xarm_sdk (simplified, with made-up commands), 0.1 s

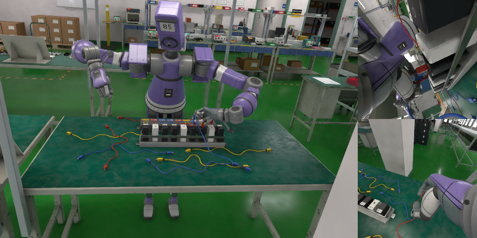R 403 -298 266, -11 42 -90, 99 3 -11, 9, tips 18 30 106, 18 64 108, 6 43 74, -10 40 66. L 383 98 145, 17 -95 -25, 99 17 2, 2, tips 17 -34 107, 19 -57 109, 7 -45 62, -10 -44 55. Base. Camera 1597 -148 692, -91 13 -40, 11 99 7
right.set_servo_cartesian([403.2, -297.9, 265.5, -173.3, -24.9, 88.7])
right.set_gripper_position(82)
right.move_thumb(17.7, 29.7, 106.3)
right.move_index(17.8, 64.4, 108.0)
right.move_middle(6.4, 43.5, 73.8)
right.move_ring(-9.9, 40.2, 66.0)
left.set_servo_cartesian([383.5, 97.9, 145.0, 174.8, 75.7, 94.7])
left.set_gripper_position(14)
left.move_thumb(17.3, -34.2, 106.7)
left.move_index(18.7, -56.8, 109.0)
left.move_middle(6.5, -44.9, 62.1)
left.move_ring(-10.1, -44.0, 54.9)
base.move(0.0, 0.0, 0.0)

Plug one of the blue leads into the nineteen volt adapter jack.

right.set_servo_cartesian([403.3, -297.9, 265.5, -173.3, -24.9, 88.7])
right.set_gripper_position(77)
right.move_thumb(17.7, 28.9, 106.1)
right.move_index(17.2, 63.9, 108.4)
right.move_middle(6.4, 43.9, 73.4)
right.move_ring(-9.9, 40.6, 66.0)
left.set_servo_cartesian([389.4, 99.5, 149.0, 174.8, 75.7, 94.7])
left.set_gripper_position(0)
left.move_thumb(18.8, -44.5, 101.5)
left.move_index(20.5, -46.7, 102.9)
left.move_middle(6.6, -45.0, 62.8)
left.move_ring(-10.1, -44.0, 54.8)
base.move(-0.1, -0.2, 0.0)
